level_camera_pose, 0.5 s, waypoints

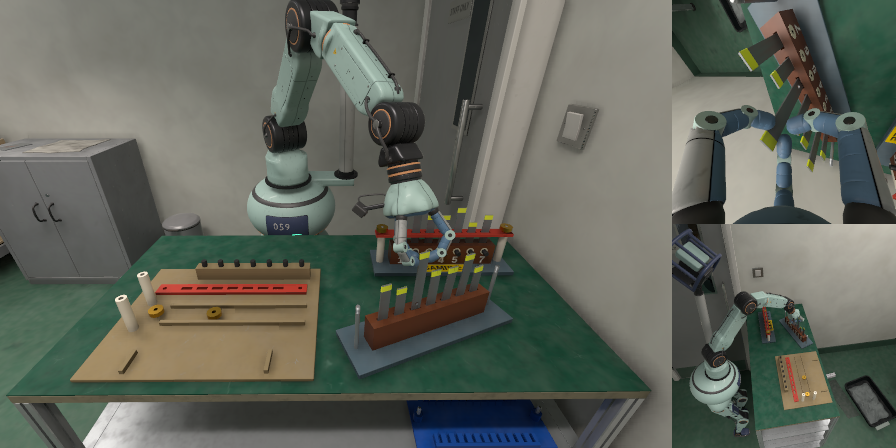R 152 324 460, 19 90 -39, 63 20 75, 18, tips 0 -19 133, 11 6 130, -16 10 133. Base. Camera 493, 0 47 88, 100 0 0
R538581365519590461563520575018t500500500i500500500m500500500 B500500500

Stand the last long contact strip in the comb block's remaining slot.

R538584365519590461563520575002t500504498i500500499m504494497
